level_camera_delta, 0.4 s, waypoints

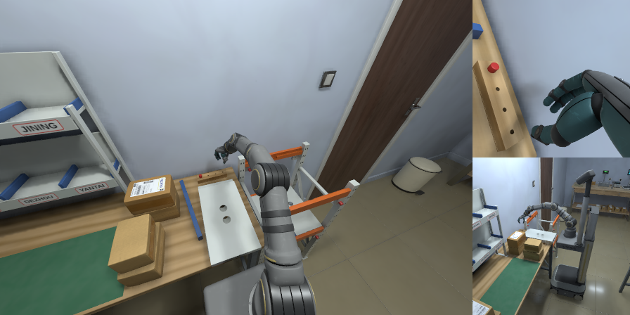R -83 563 672, -2 99 12, -75 -9 65, 30, tips 12 18 105, 18 60 105, 3 61 106. Base. Camera 711, 0 63 78, 100 0 0

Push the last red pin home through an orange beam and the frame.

R365545469527458473499t500500500i500500500m500500500 B500500500
